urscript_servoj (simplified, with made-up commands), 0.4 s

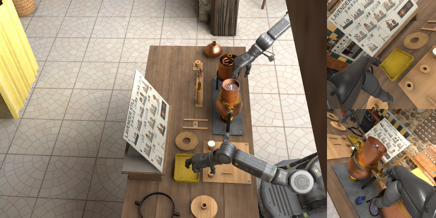R joints 53 98 -57 134 65 -39 32, 393 -332 202, 17 5 -98, 94 30 18, 48, tips 15 3 124, 15 89 126, 6 43 74, -10 40 66, -21 39 59. L joints 67 26 -55 68 55 -63 7, 662 150 125, 1 -1 -100, -91 42 -2, 96, tips 15 12 123, 24 -106 124, 6 -106 125, -10 -41 66, -22 -39 59. Torso joints 276. Base. Camera 830 1100 1636, -1 -66 -75, -99 8 -5
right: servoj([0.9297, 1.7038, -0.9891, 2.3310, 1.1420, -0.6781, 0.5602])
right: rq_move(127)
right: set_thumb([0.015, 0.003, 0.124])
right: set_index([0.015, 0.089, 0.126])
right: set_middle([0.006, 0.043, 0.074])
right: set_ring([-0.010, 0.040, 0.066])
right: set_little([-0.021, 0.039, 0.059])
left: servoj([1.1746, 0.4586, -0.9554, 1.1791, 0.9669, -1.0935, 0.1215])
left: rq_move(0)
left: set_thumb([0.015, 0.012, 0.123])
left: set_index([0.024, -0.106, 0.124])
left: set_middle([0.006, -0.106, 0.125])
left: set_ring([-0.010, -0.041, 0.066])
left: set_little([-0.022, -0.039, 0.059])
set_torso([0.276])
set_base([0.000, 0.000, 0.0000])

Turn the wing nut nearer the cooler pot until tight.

right: servoj([1.1775, 1.6888, -1.2181, 2.3499, 1.1698, -0.7041, 0.5079])
right: rq_move(168)
right: set_index([0.021, 0.073, 0.126])
right: set_middle([0.006, 0.044, 0.075])
right: set_ring([-0.010, 0.039, 0.066])
left: servoj([1.1745, 0.4624, -0.9542, 1.1858, 0.9674, -1.0955, 0.1236])
set_base([0.000, 0.000, -0.0002])
